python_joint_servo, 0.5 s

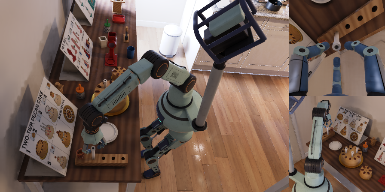R joints -30 35 68 -5 70 -74, 514 292 167, 0 -1 -100, -26 97 -1, 39, tips 0 -27 146, 24 14 146, -24 14 147. Torso joints 268. Base. Camera 545 846 1181, -26 -61 -75, -96 24 14
arm.servo_j([-0.520, 0.611, 1.191, -0.082, 1.220, -1.285])
arm.gripper.move(0.039)
arm.move_thumb(0.000, -0.027, 0.146)
arm.move_index(0.024, 0.014, 0.146)
arm.move_middle(-0.024, 0.014, 0.147)
torso.move(0.268)
base.move(0.000, 0.000, 0.000)

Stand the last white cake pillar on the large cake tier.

arm.servo_j([-0.517, 0.632, 1.226, -0.083, 1.164, -1.283])
arm.gripper.move(0.023)
arm.move_thumb(0.000, -0.018, 0.146)
arm.move_index(0.017, 0.010, 0.147)
arm.move_middle(-0.017, 0.009, 0.147)
